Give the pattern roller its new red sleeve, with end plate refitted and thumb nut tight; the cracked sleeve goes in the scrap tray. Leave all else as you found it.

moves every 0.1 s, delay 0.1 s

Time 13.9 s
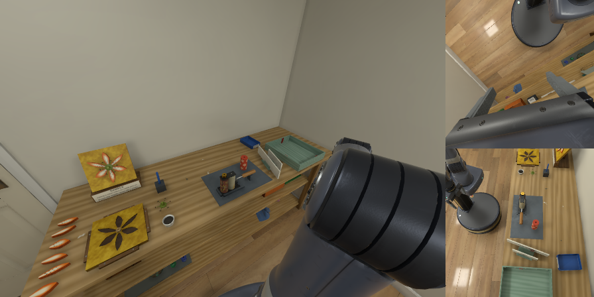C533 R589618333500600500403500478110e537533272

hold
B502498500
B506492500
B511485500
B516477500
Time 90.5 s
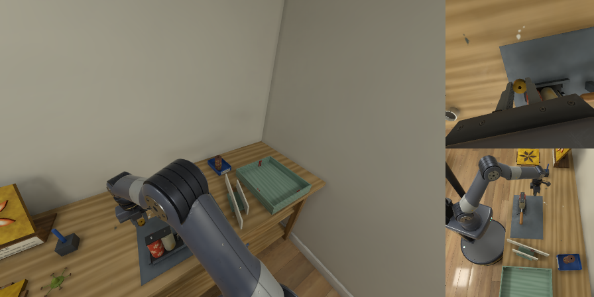C533 R416645338500600500577500563026e480551297

R531473471500488500500
R534486468500488500500
R532496470500490500500
R524503478499495499500
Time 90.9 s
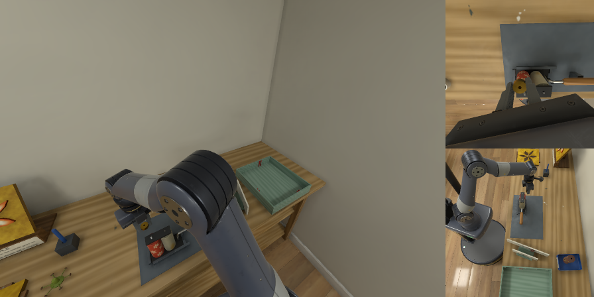C533 R429640326499600500567500574026e494541287

R516504485
R508504493
hold
hold
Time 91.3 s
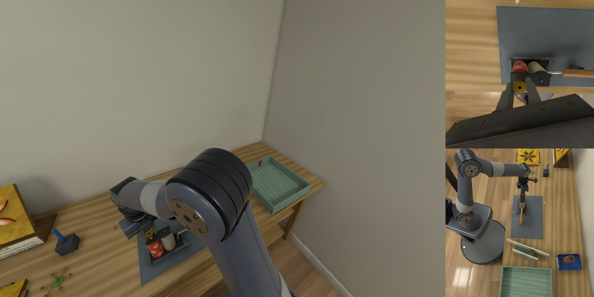C533 R433642322500600500566500575026e496539286

R501499500
hold
R501502500
R501505500
R501505500
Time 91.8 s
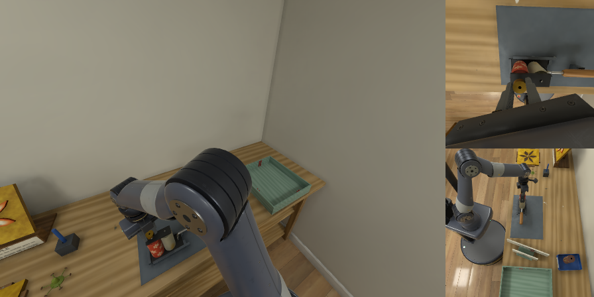C533 R433643322500600499567500575026e496539286

R501504500
R501504500
R501504500
hold
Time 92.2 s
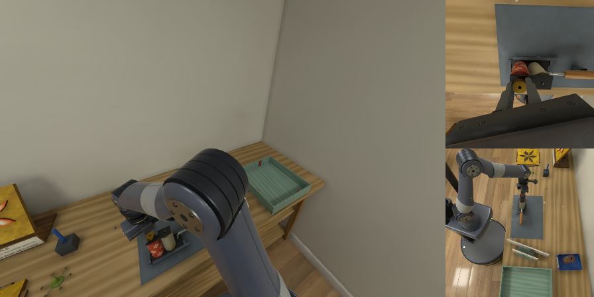C533 R433645322500600500567500575026e495540286

hold
hold
R501501500500524500500
R501501500500549500500
R501501500500559500500
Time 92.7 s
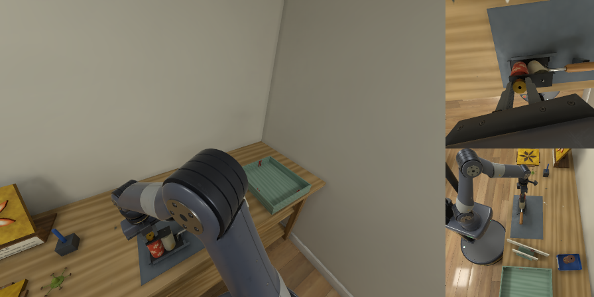C533 R433645322500600500588500547026e495540286

R501501500500560500500
R501501500500560500500
R501501500500559500500
R501501500500560500500
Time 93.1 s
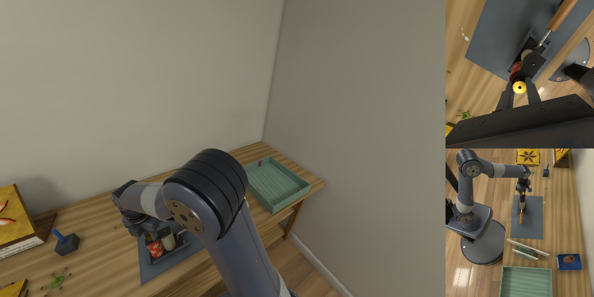C533 R433645322500600500593500462026e495540286

R501501500500561500500
R500501500500560500500
R500501500500560500500
R500501500500560500500
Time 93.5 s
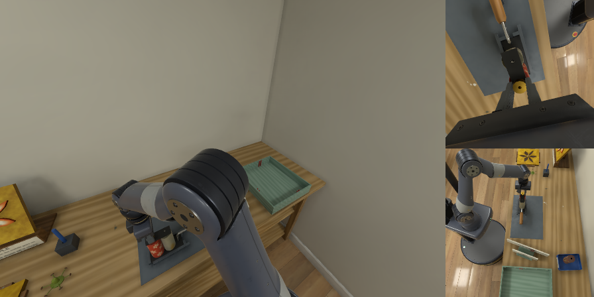C533 R433645322500600500528500404026e495540286

R500501500500560500500
R500501500500561500500
R501501500500560500500
R501501500500560500500
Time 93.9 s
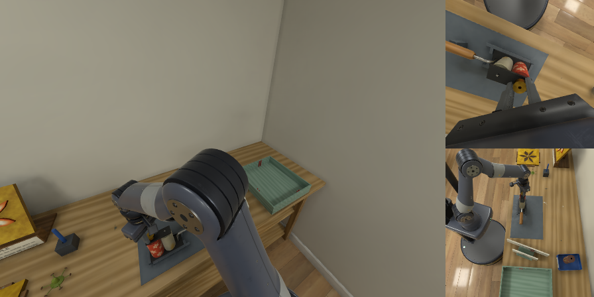C533 R433645322500600500434500425026e495540286

R501501500500559500500
R501501500500560500500
R501501500500560500500
R501501501500560500500
